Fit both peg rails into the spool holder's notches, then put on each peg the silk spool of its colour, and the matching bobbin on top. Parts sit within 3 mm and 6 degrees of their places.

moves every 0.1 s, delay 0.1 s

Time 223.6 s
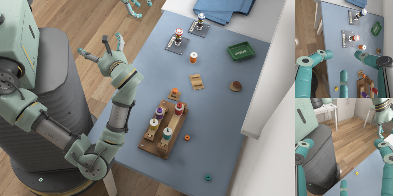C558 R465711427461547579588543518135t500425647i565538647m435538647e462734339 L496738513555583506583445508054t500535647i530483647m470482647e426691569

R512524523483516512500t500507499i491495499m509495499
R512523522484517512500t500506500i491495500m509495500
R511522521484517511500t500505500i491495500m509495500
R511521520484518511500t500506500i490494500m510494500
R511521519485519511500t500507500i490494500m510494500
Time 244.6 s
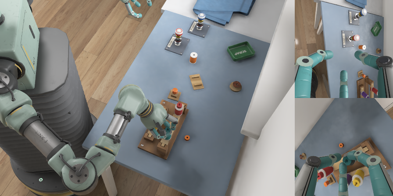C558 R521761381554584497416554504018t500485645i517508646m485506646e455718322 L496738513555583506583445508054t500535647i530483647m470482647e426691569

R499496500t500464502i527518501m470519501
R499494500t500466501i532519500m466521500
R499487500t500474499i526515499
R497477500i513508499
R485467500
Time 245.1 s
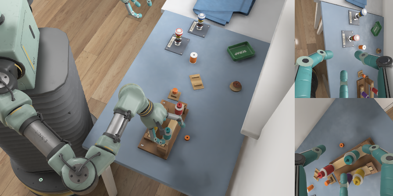C558 R521759382554584497416554504094t500445647i548527647m453527647e455717322 L496738513555584506583445508054t500535647i530483647m470482647e426691569

R470464500
R452470501
R440479501
R436488501
R440493501
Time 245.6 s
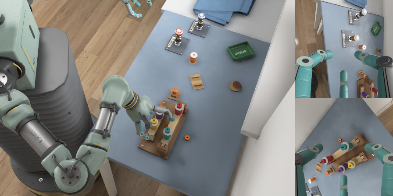C558 R508748382554584497416554504100t500442647i550529647m450529646e452710319 L496738513555583506583445508054t500535647i530483647m470482647e426691569

R457496501
R475498500
hold
hold
hold
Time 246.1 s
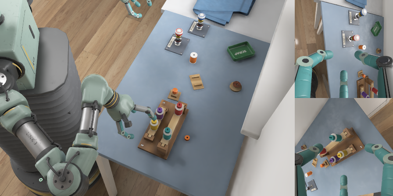C558 R495747382554584497416554505100t500442647i550529647m450529646e449708316 L496738513555583506583445508054t500535647i530483647m470482647e426691569

hold
hold
hold
hold
hold
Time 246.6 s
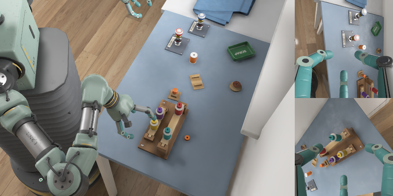C558 R494747382554584497416554505100t500442647i550529647m450529646e449708316 L496738513555584506583445508054t500535647i530483647m470482647e426691569

hold
hold
hold
hold
hold
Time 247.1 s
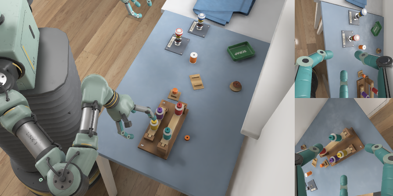C558 R494747382554584497416554505100t500442647i550529647m450529646e449708316 L496738513555583506583445508054t500535647i530483647m470482647e426691569

done
